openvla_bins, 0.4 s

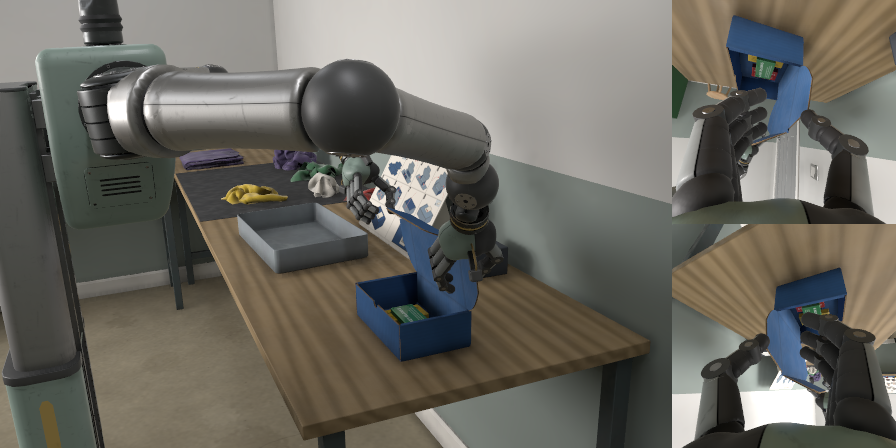R 226 87 1097, 11 63 77, -99 14 3, 36, tips 0 -26 144, 23 28 146, 0 27 146, -23 26 146. L 103 -32 1453, 41 84 -36, 84 -19 50, 39, tips 0 29 145, 23 -28 146, 0 -28 146, -23 -27 146. Base. Camera 1425, -5 -96 -29

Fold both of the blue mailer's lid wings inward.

146 113 139 122 88 64 80 128 128 128 128 128 128 128 128 128 128 129 128 145 130 128 198 168 99 79 128 128 128 128 128 128 128 128 128 128 128 128 128 128 128
